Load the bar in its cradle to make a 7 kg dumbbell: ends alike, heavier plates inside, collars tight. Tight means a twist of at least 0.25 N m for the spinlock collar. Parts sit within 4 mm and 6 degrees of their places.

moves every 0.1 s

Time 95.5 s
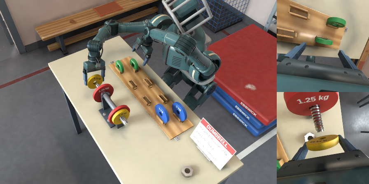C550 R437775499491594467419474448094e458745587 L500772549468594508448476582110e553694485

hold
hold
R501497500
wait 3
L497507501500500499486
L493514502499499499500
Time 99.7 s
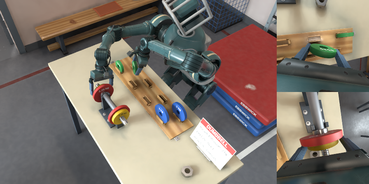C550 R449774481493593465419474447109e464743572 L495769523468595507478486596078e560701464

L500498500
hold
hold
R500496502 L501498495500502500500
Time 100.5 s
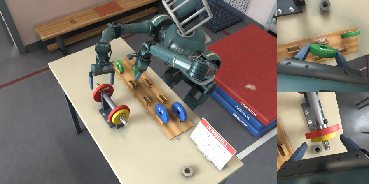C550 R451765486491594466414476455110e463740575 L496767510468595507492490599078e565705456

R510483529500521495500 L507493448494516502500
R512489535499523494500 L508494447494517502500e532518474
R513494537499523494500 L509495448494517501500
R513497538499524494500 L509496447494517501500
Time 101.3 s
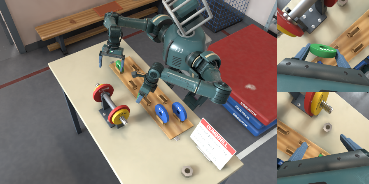C550 R462762516485594470403492521110e458738599 L503766465467594507540507591078e590723437

R514507537499524495500 L505501447493517501500
R514509536499524495500 L503503447493517502500
R514511535498524495500 L499504446494517502500
R514511536498524495500 L494505447494517502500
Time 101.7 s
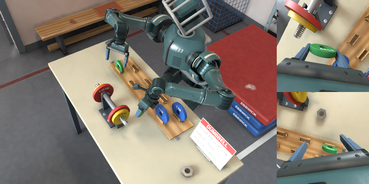C550 R467765529483595473413498550110e458740612 L504768444467594507558515580078e595730434

R514511536498524495500 L488506449493517502500e490505498
R514510534498523495500 L481508454493517502500e480502500
R513509533498522496500 L473509461494516501500e470501502
R510508529498519497500 L471508471495513501500
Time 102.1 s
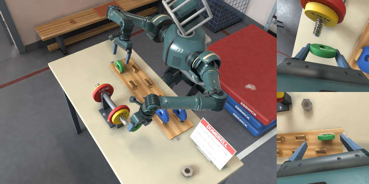C550 R473770545480595476437506578110e460742624 L495772423467594506577522560078e587732434

R508505521498514497500 L474505482496510502500
R506503513499508498500 L482502492497507502500
hold
R500500501501501500500
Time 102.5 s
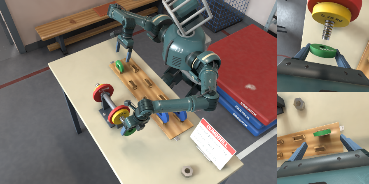C550 R475771550479595477446509584110e461743630 L489774419466594506581526553078e579733435

hold
R500500500500500500500
R500503499500500500486 L497498504
R499508498 L493497510
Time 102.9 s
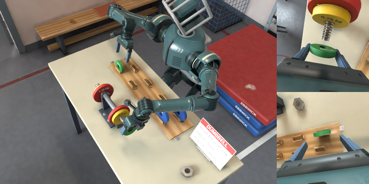C550 R475772550479595478446508584104e461743629 L488774420466594506581526553078e579733435

R498515496 L491497514
R497520494499499499500 L491498514
R496524494e500508501 L491498514
R495525494 L490498515
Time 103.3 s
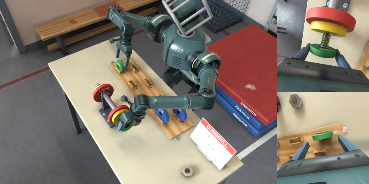C550 R474780548481595477446509584096e460746629 L485774425466594506581526553078e576732436

R495522495 L490498516
R496517496 L490498517
R497513497 L491498516
R498511497 L492498513
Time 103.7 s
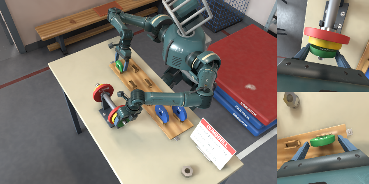C550 R472788546480595477446509584096e460749629 L480773433466594506581526553078e573731437

R499508498 L495499508
hold
L500498501501500501500
hold
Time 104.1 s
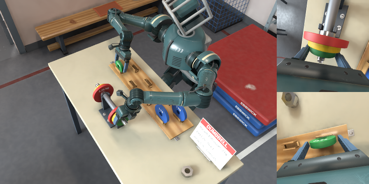C550 R472790545480595477446509584096e460750629 L479774434466594506581526553078e572731438

hold
R500500501500500500460 L499499501500500500518
R500500501500500500460
R500500500500500500460
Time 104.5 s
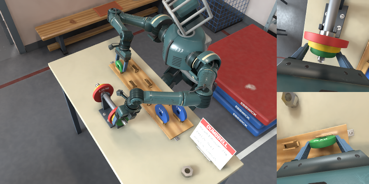C550 R472790545480595477446509584078e460750629 L479773434466594506581526553094e572731438

R500500500500500500460
R500500499500500500490
R500500499500500500490
R500495499500500500490 L501497500
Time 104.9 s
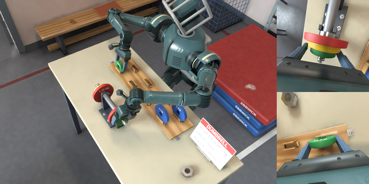C550 R472790545480595477446509584078e460750629 L479773434466594506581526553097e572731438

R500486499 L504489499
R499476499500497501500 L511483495500499500500
R499470498500492502500 L520482489500499499500
R495469493501486503500 L529488482500499497500
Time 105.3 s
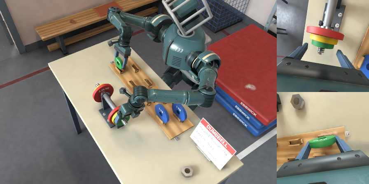C550 R471780545481595476439508579078e460747627 L485767431467594506581525553096e575729437

R490472485502480503500 L536496475500499496500e524498495
R485478479502477504500 L540503470499499495500
R483483476501476504500 L541506469499498494500
R482487475501476505500 L541507470499498494500
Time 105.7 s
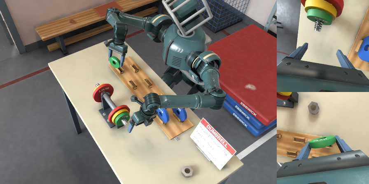C550 R465772536484595473416502555078e458744621 L501768419474596504581520555096e586730435

R481490474501476505500 L541507470500498494500
R481493473501476505500 L541509469500499494500
R481495473501476505500e498497482 L540509469499499494500
R481497474500476506500 L540509469499498494500
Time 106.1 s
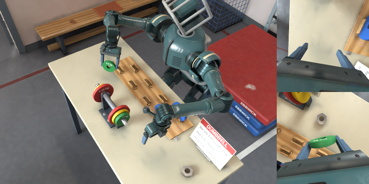C550 R457770526487595470404496527078e457744612 L516771408481598504581514556096e595733433

R480498473500475506500 L541509469499498494500
R480501473500476506500 L540509470499498494500e515504500
R481503473500476506500 L540510469499498494500e513503500
R481504474499476506500 L540509469499499494500e511504500
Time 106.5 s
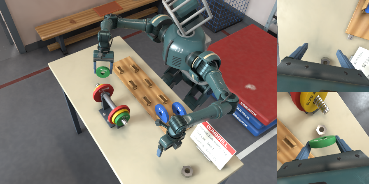C550 R448771513491594466402486487078e457745604 L536775393490599502581507559096e601736433

R481505474499476506500 L540510469499499494500e509505500
R482505474499476507500 L538510471499498495500e508505500
R483504475499477507500 L536509472499498495500
R485502479498481506500 L530507476499499496500
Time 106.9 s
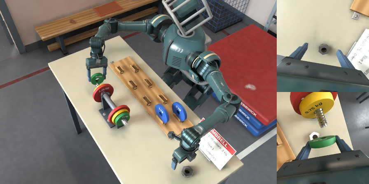C550 R440774502494593463413477456078e457746594 L551780380497600501580502560096e604738433

R488501485499486504500 L522506483499499497500
R493500491499491503500 L514503490
L506501496500500499500
hold
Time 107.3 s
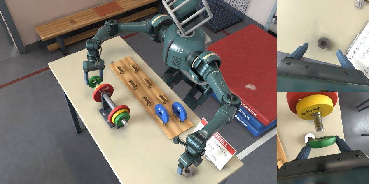C550 R437775499495592462419474447078e458747590 L556781377499600500579500561096e605739432

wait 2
L500500500
hold
R500499500e500497501 Le501496500
Re499495501 Le502494500
Re499494502 Le503492500
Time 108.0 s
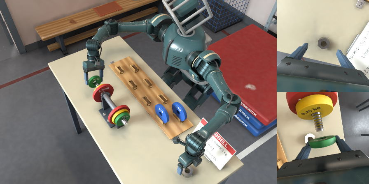C550 R437775499495592462419474447078e458746590 L556781377500600500579500561096e605737432

Re499494503 Le503492499
Re499493503 Le503491499
Re499492503 Le503490500
Re499491503 L500501500e503489500
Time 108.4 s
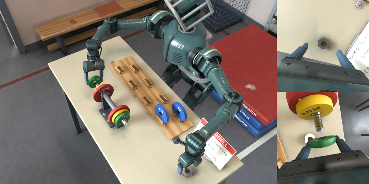C550 R437775499495592462419474448078e457743591 L556781377500600500579500561096e606733432

Re499490503 L500501500e503487499
Re499489503 Le503486500
Re499488503 Le502485500
Re500489503 Le502486500
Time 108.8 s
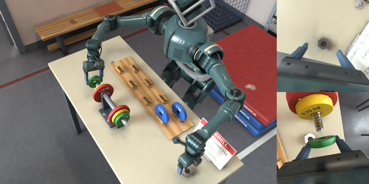C550 R437775499495592462419474448078e457739592 L556781377500600500579500561096e607727432

Re500488502 Le502485499
Re500488502 Le501484499
Re500487502 Le500483499
Re500487502 L500500501e500483499
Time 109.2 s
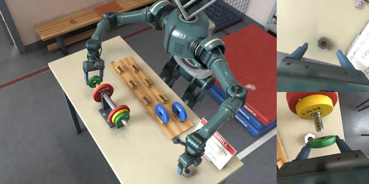C550 R437775499495592462419474447078e457734593 L556781377500600500579500561096e607721431

Re500487502 Le499483499
Re501488501 Le499484499
R500498500e501489501 Le498485499
Re501489501 Le498486499
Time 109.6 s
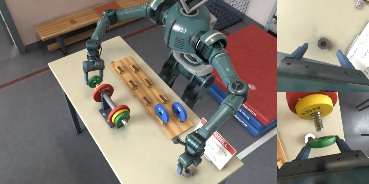C550 R437775499495592462419474448078e457729593 L556781377500600500579500561096e606714431

Re501490501 Le497488500
Re500491501 Le498490500
Re500492501 Le499491500
Re501493501 L501498500e499492500
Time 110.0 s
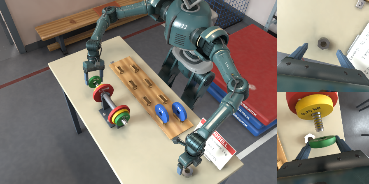C550 R437775499495592462419474448078e457725593 L556781377500600500579500561096e605710431

R500497500 Le500494500
R501497500
hold
hold
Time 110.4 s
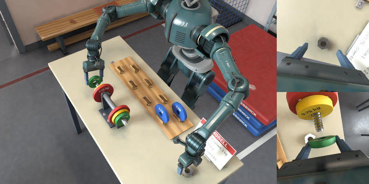C550 R437775499495592462419474448078e458724593 L556781377500600500579500561096e605708431

hold
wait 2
R500498501 B501500500
R501498502 L501500502 B502500500
R503498504 L503500504 B504501500
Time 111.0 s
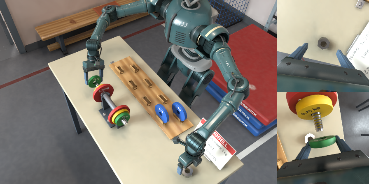C550 R437774499495592462419474448078e457724594 L556781377500600500579500561096e605708431

R504499506 L504499506 B506502500
R505499507 L505499507 B508504500
R506499508 L506500509 B510505500
R507498510 L507500510 B512505500
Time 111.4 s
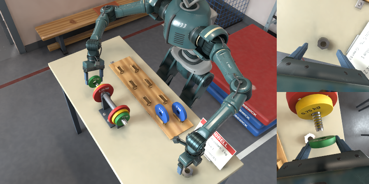C550 R437775499495592461419474448078e455724594 L556781377500600500579500561096e608708428

R508498512 L508500512 B513505500
R508498513 L508499513 B514506500
R509498513 L509499513 B514506500
R509498513 L509500513 B514506500
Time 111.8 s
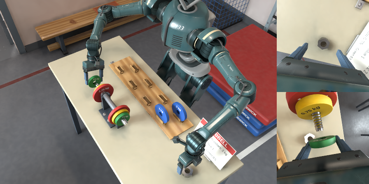C550 R437774499495592461419473448078e451724595 L556781377500600500579500561096e611708425

R509499514 L509500514 B515506500
R509498514 L509499513 B515506500
R508498512 L508500512 B514506500
R508498511 L508500511 B512506500
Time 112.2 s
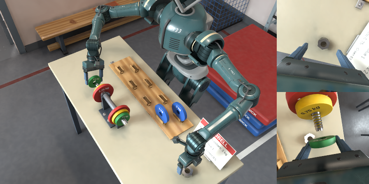C550 R437774499495592461419474448078e447724595 L556781377500600500579500561096e614710422

R507498511 L507500511 B511505500
R506499510 L506500510 B510504500
R505499508 L505500508 B509503500
R504498506 L504499506 B507503500
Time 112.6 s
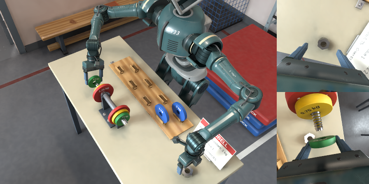C550 R437775499495592462419474448078e445724596 L556781377500600500579500561096e615711420

R503498504 L503499504 B504502500
R502498502 L502500502 B502501500
hold
hold
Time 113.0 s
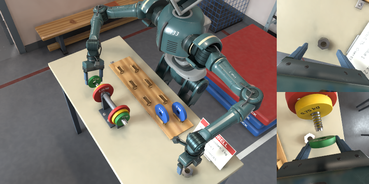C550 R437775499495592462419474448078e445724595 L556781377500600500579500561096e616711419

hold
R501498499 L501501500500500500468
R505498495 L502506500
R509497489499500499500 L503513500
R511497486 L504520500
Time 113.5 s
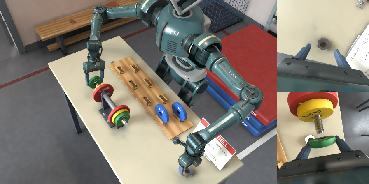C550 R439774497496592461419474448078e444724593 L556784377500600500579500561074e616711419

R510497487 L503524499500499500500
R510498487 L502523500
R510498485 L501519500
R511498484 L500515500
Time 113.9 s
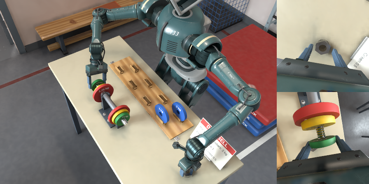C550 R443774491496592461419474448078e444725588 L557793377500600500579500562064e614712418

R511498484 L500512500
R509499486 L500507500
R507499490
R504498495
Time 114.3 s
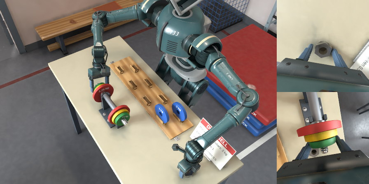C550 R447774485496592461419474448078e444725581 L557796376500600500579500562064e612712418

hold
hold
hold
R501500500500500500518 L501499500500500500460
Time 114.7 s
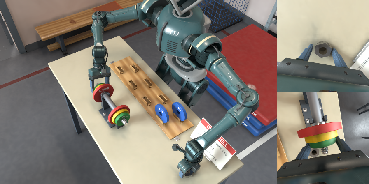C550 R447774484496592461419474448079e444725581 L557796377500600500579500562064e613712418

L501499500500500500460
L500500500500500500460
L499501500500500500460
L500501500500500500490
L500501500500500500490
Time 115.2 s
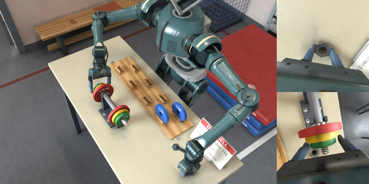C550 R447774484496592461419474448096e444725581 L557796377500600500579500562048e613712418

R500496502 L500496500501499500490
R500489505 L499489501502498501500
R500482508500503499500 L496481502504493503500
R501481510501508497500 L493478506508486505500
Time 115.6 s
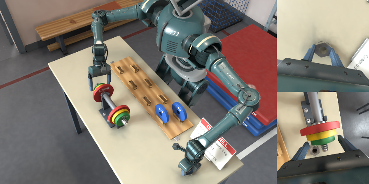C550 R447770486496592461418475449096e444724583 L557792377498600503576500565048e614712418

R501484513503514495500 L488477509512481505500
R502489516504519494500 L484479511514479505500
R501494519504523494500 L481482513515479504500
R501499521504524493500 L479485515516478504500
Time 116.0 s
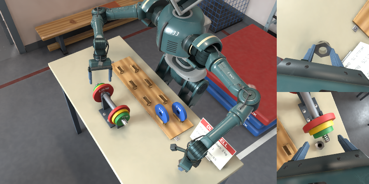C550 R448765493494594467406484471096e443721586 L550784381487597520554490583048e612711418

R502504520504524493500 L478487516516479503500
R502509519504524494500 L478488515517479502500
R502513517503524495500 L478488515518480501500
R501515515503524495500e501505505 L478489516518481500500e487496495
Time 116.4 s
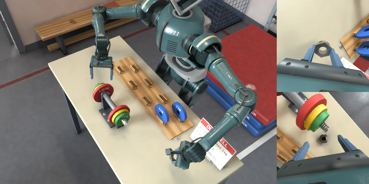C550 R449767500493596473400493501096e444722589 L542779387477590536530472591048e608711416

R501517512503524496500e501505502 L477490516519481499500
R500518510503524496500e501505500 L477490515519481498500
R500518508503523496500 L478492515519483497500
R500518506503522497500 L479493515519485497500
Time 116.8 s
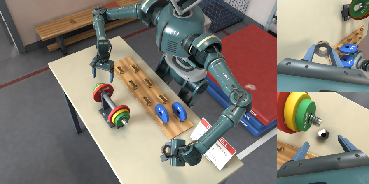C550 R449775505491598481408499539096e444724590 L531775395465577553502444583048e603710414

R500516504502518498500 L482494513517487497500
R500511502502513499500 L486495509513491498500
R500507502501508499500 L492496506508495499500
hold
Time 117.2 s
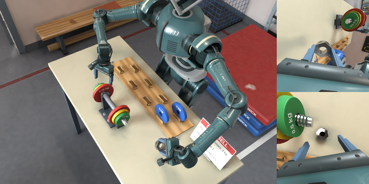C550 R449780506490598486417500556096e445727589 L526773399460567562490429570048e599711413

R500501500500501500500 L500499500
L500499500500500500500
hold
hold
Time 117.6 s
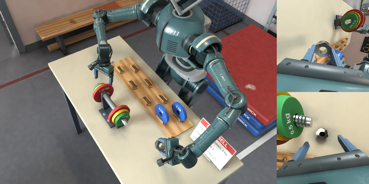C550 R449781506490599486418500558096e445727589 L525773399460567563489428569048e599711413

R500509498500500500468
R499519496
R499528496
R498529496
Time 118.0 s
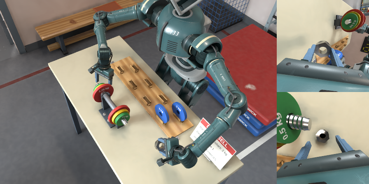C550 R449788505490599486418500558078e445730587 L525773399460567563489428569048e599711413

R498524497
R498517497
R499509498
hold
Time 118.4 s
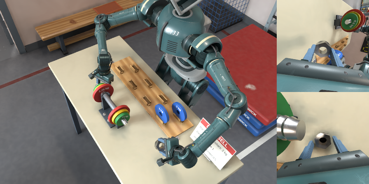C550 R448796504490599486418500558064e446734586 L525773399460567563489428569048e599711413

hold
R500500501
hold
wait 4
R500500501499500500460
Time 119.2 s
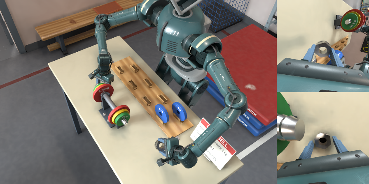C550 R448796504490599486418500558064e446734586 L525773399460567563489428569048e599711413

R500500501499500500460
R500500500500500500460
R500500499500500500460
R500500500500500500490
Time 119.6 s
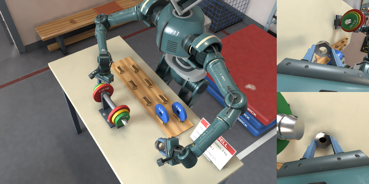C550 R448796504490598485418500558048e446734587 L525773399460567563489428569048e599711413

R500500500500500500490
R500497500500500500490 L499499501501499500500
R501491500498501499500 L496498503504497499500
R501486499493501496500 L492497505508495498500
R502486498485502493500 L488496508512493497500
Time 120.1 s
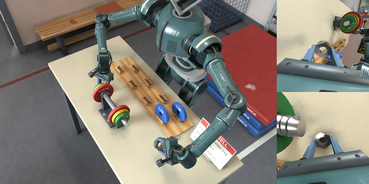C550 R448793504492598482419505558048e446733589 L524773400458564565485425564048e598711413

R502487498480503490500 L485496511514491496500
R502487498478503488500 L483496512516491495500
R500487498478502487500 L482496512518491494500
R499488498478502486500 L482496512519491494500
